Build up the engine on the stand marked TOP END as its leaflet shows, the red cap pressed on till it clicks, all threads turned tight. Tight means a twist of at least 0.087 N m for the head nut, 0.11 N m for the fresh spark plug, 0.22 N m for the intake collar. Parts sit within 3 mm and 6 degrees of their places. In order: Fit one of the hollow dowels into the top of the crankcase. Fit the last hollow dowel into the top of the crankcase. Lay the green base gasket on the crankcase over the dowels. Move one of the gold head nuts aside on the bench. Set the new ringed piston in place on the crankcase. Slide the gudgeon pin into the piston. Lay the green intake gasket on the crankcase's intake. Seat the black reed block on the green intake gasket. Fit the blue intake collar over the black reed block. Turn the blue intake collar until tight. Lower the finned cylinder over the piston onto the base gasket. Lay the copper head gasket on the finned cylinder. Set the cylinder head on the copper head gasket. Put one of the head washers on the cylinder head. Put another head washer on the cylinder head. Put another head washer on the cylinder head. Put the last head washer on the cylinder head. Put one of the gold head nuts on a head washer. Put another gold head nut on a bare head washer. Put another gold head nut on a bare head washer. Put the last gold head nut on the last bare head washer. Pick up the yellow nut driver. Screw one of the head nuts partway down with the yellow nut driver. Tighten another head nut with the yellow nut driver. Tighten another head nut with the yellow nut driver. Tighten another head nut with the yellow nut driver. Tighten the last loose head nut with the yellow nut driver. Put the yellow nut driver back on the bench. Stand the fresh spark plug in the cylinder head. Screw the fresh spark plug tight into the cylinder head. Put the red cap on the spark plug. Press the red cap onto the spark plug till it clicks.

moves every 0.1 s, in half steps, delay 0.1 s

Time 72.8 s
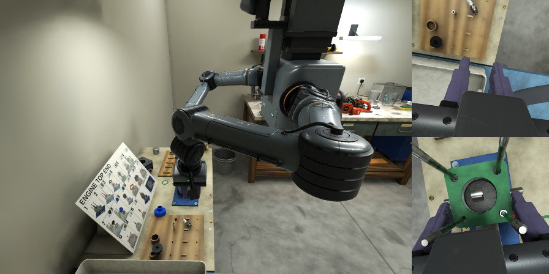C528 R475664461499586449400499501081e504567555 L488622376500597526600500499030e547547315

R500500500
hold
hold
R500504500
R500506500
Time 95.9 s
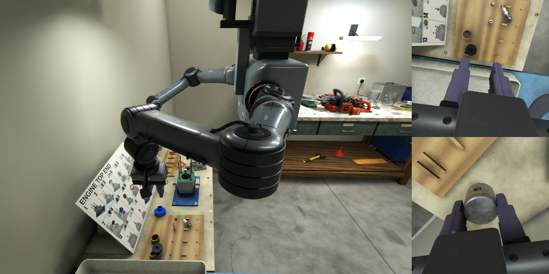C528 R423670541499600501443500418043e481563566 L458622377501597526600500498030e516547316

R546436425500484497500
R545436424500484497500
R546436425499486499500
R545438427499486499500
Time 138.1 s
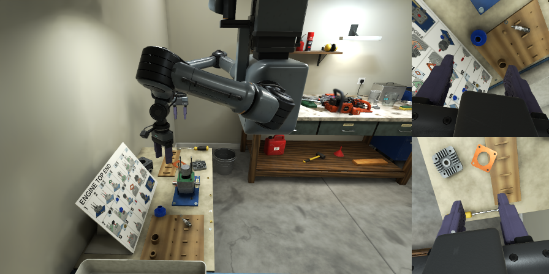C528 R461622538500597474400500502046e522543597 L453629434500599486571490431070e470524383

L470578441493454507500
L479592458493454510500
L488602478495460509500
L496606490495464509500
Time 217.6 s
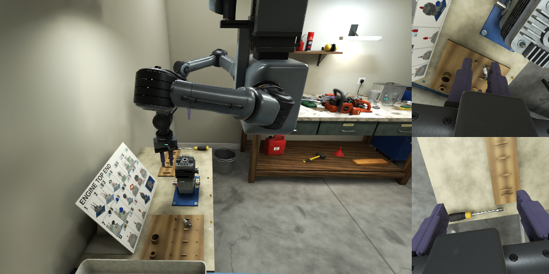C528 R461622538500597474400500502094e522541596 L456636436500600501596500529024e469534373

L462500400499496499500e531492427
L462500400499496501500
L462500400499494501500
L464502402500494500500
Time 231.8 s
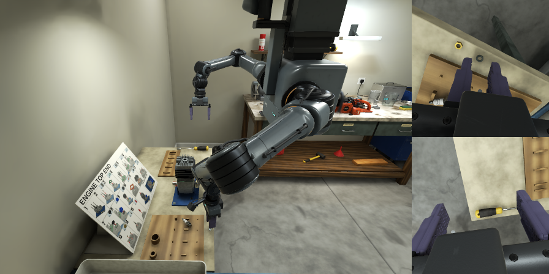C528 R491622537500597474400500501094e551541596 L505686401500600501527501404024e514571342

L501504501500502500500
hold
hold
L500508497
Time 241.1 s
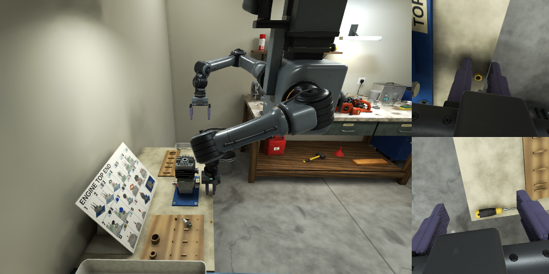C528 R491622537500597474400500501094e551541596 L506694456500600500600500501024e501586393

hold
L500500500500500500484
L500500500
hold
hold
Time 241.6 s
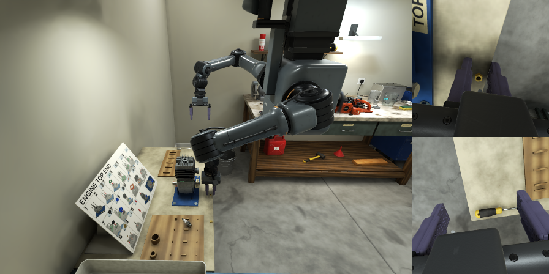C528 R491622537500597474400500501094e551541596 L506694455500600500600500501019e500585393

hold
hold
L500500500500500500497
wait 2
L500486500
L500470500
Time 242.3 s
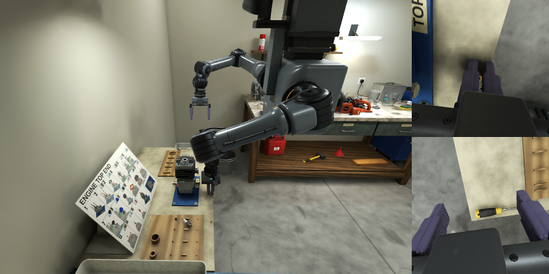C528 R491622537500597474400500501094e551541596 L506694455500600500600500501009e500585393

L501452501500508500500
L503436503500516500500
L503416506500524500500e482440496
L506402506500528500500e482430499
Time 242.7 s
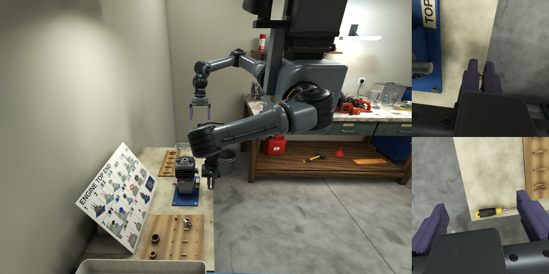C528 R491622537500597474400500501094e551541596 L507682456500600500600500493009e498580391

L507396507500530500500e484428499
L507396507499530499500e486414503
L506396506499530499500e490404510
Re500496500 L503396506500532500500e496392510
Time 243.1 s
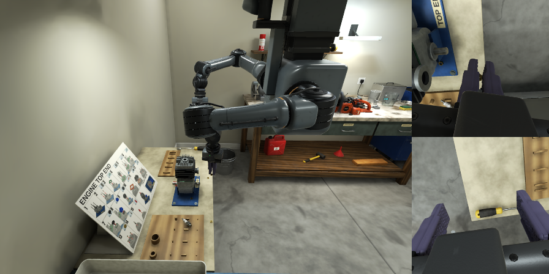C528 R491622537500597474400500501094e551541596 L508659457500600500595500470009e495563391

L489400512500534500500e505392513
L471410516499536499500e509416511
L443436525499536499500e507446513
L419468530500534500500e505472518
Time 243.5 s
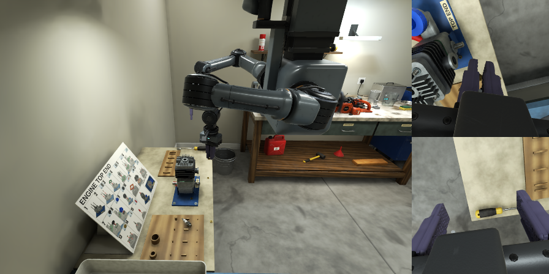C528 R491622537500597474400500501094e551541596 L504638460500600500584500446009e495541393

L416488530500530500500e503486525
L427496524500524500500e502494527
L448500517500516500500e500500520
L468502511501508501500e502496513
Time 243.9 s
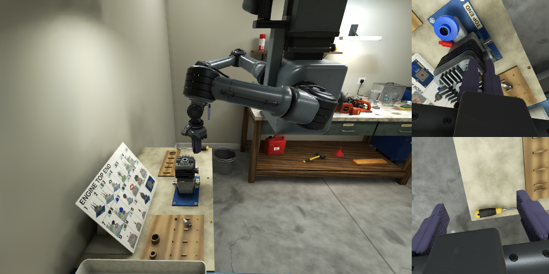C528 R491622537500597474400500501094e551541596 L487635466500600500571500430009e496537398

L485502505501504501500e502498507
hold
hold
hold
L501512501
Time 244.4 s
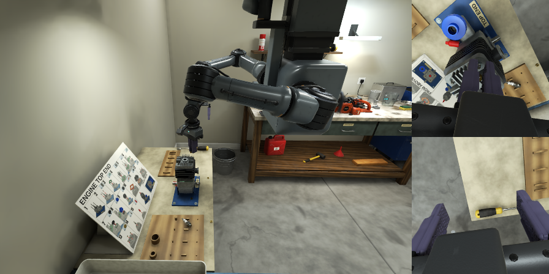C528 R491622537500597474400500501094e551541596 L484636467500600500569500428009e496537400

L501524501
L503524500
L500516500
hold
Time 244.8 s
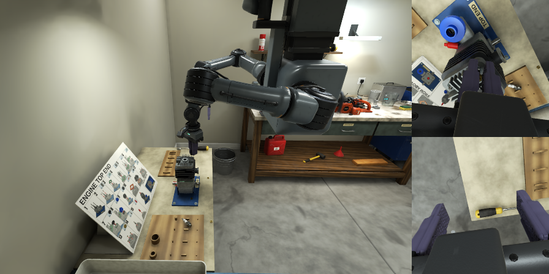C528 R491622537500597474400500501094e551541596 L484639467500600500569500428009e496539401

L500502500
hold
hold
L500504500
L500508500
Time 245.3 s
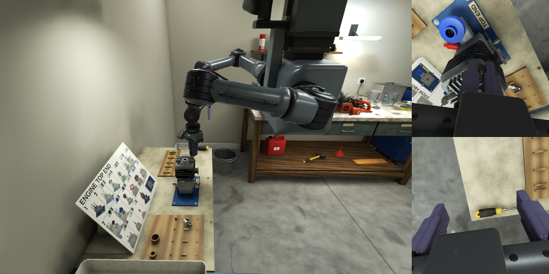C528 R491622537500597474400500501094e551541596 L484640467500600500569501428009e496540401

L500510500
L500510500
L500506500499500499500
L500504500
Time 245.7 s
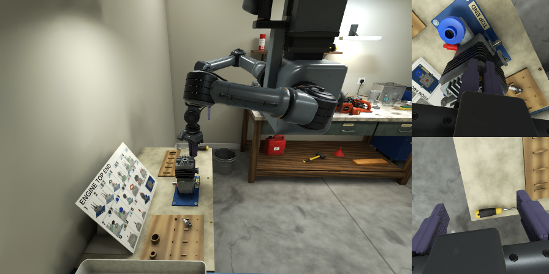C528 R491622537500597474400500501094e551541596 L484642467500600501570501428009e496541401

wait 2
L500502500
L500500500500500500504
hold
L501500501
L504500504
L506500506
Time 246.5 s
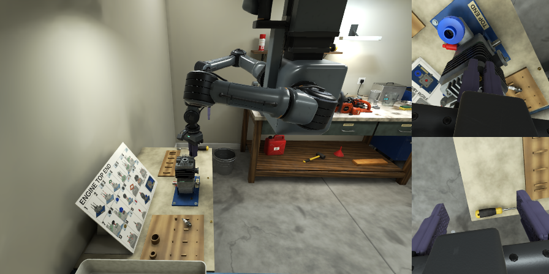C528 R491622537500597474400500501094e551541596 L484642467500600500570500428009e496541402

hold
L507498507
hold
L500500500
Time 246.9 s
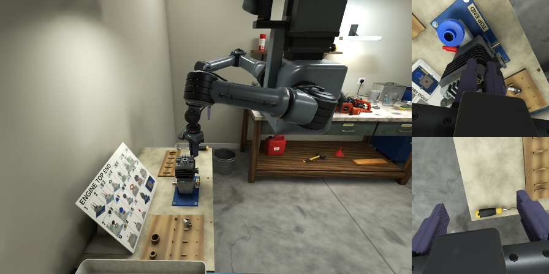C528 R491622537500597474400500501094e551541596 L485642468500600500570500428013e496541402

hold
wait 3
L500486500
L501474496500500500511
L511470474
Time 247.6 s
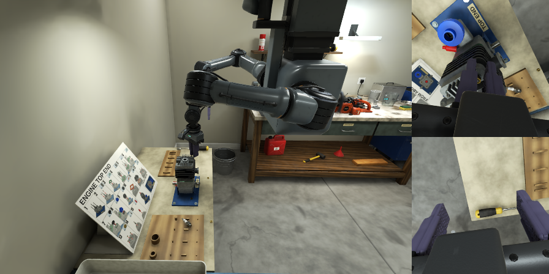C528 R491622537500597474400500501094e551541596 L485641468500600500570500428013e496540402

L523476450
L529488426
L538500411e506486415
L539516407500498500500
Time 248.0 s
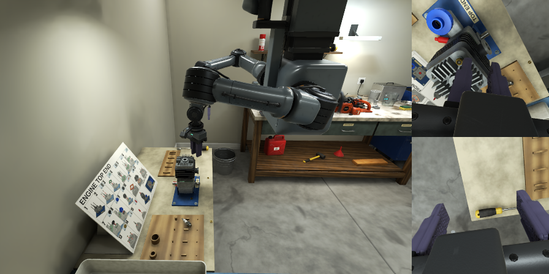C528 R491622537500597474400500501094e551541596 L489636458500600500570500428024e496537391

L539534410
L536552419
L531564427
L527576437
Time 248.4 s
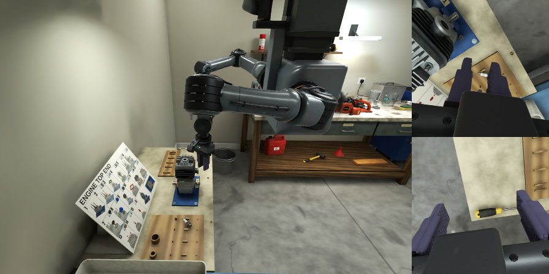C528 R491622537500597474400500501094e551541596 L498643439500600500570500429024e498539373

L524586446e505550466
L521590451500498500500e505554474
L519590454e506556473
L517590456e515572464
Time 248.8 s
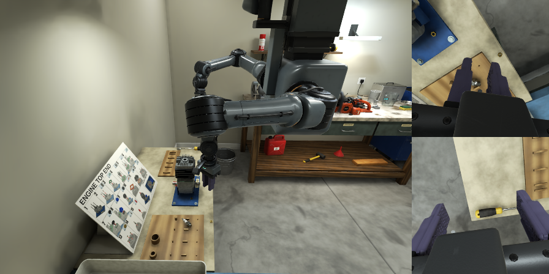C528 R491622537500597474400500501094e551541596 L503661426500600500571500429024e499550365

L517588456e523582461
L517580461e525570463
L515568467e526562467
L508548477e521544478
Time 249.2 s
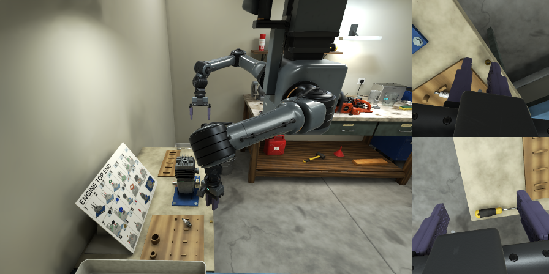C528 R491622537500597474400500501094e551541596 L507680417500600500571500429024e504566357

L505530486
L500512494
hold
hold
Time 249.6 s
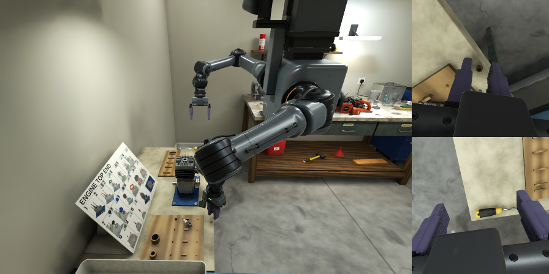C528 R491622537500597474400500501094e551541596 L508688413500600500571500429024e507573354

L500500500
L500502500
L500510500
L500518497
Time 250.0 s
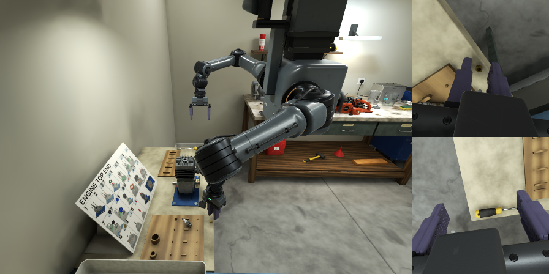C528 R491622537500597474400500501094e551541596 L508688413500600500571500429024e507573354

L500522497
L500520497
L500518500
L499516501e506518500
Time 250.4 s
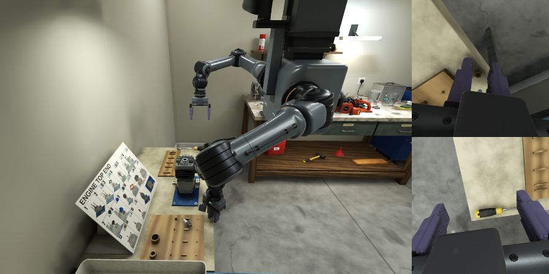C528 R491622537500597474400500501094e551541596 L508693412500600500571500429024e507575355

Le507514496
hold
L499500499
L499500499500500500484
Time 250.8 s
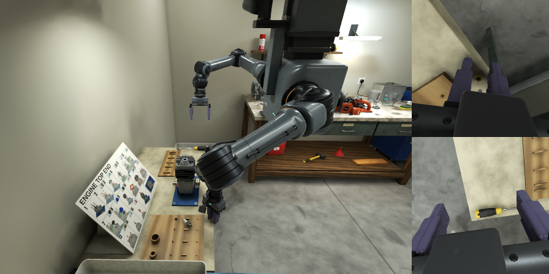C528 R491622537500597474400500501094e551540596 L508694413500600500571500429024e508578354

hold
L500500500
hold
hold
hold
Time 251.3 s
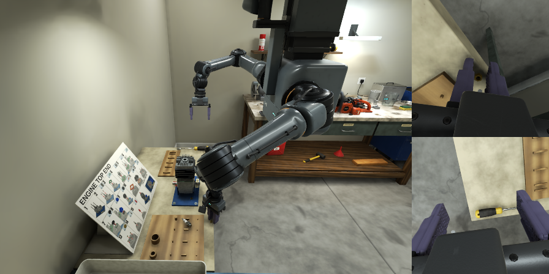C528 R491622537500597474400500501094e551540596 L508694413500600500571500429013e508578354

hold
hold
L500486500500500500497
L499470501500502500500
L490458510500516500500
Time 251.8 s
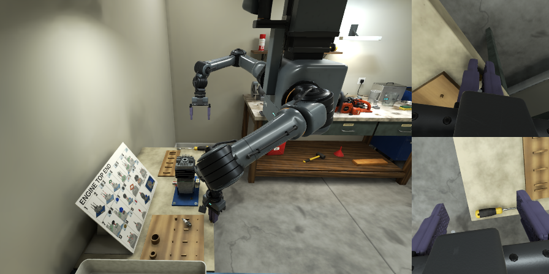C528 R491622537500597474400500501094e551540596 L508693413500600500571500429009e508577354

L484448523500532500500
L477432533500548500500
L473420537500558500500
L471412542499562499500e471428536
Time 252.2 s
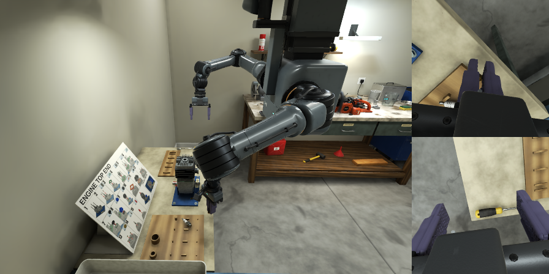C528 R491622537500597474400500501094e551540596 L505681417500600500553500415009e505569356

L471410545499564499500
L469408545500566500500
L469408545500566500500
L470408546500564500500
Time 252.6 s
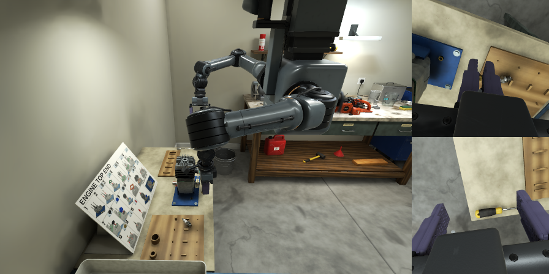C528 R491622537500597474400500501094e551541596 L499662426500600500507500400009e500554363

L470410546500564500500
L467416546500564500500e498430540
L464428549499562499500
L466456550499554499500
